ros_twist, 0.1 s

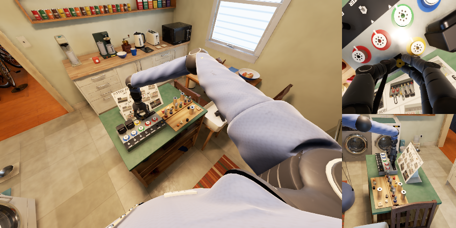R 837 38 928, -1 0 -100, 24 97 0, 11, tips 0 -18 176, 15 15 178, -15 16 177. Base. Head -17 49. Camera 150 -11 1716, 62 -20 -76, -29 -96 1

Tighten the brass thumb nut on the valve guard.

twist: {linear: {x: 0.000, y: 0.000, z: 0.000}, angular: {x: -0.01, y: 0.00, z: -1.82}}
gripper: {position: 0.000}
thumb: {thumb_x: 0.000, thumb_y: 0.000, thumb_z: 0.000}
index: {index_x: 0.000, index_y: 0.000, index_z: 0.000}
middle: {middle_x: 0.000, middle_y: 0.000, middle_z: 0.000}
cmd_vel: {linear: {x: 0.000, y: 0.000}, angular: {z: 0.00}}
head: {pan: 0.00, tilt: 0.00}
